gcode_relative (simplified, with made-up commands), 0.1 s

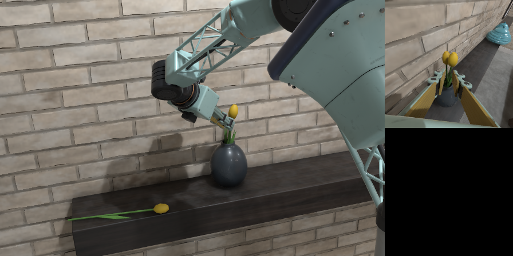R 824 172 1358, 47 -63 -61, -82 -56 -6, 23. Camera -420 585 1839, 91 -22 -35, -26 -97 -5

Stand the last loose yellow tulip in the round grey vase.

G91 G1 X-7.5 Y10.8 Z0.5 A1.0 B0.1 C-0.2 S23.0
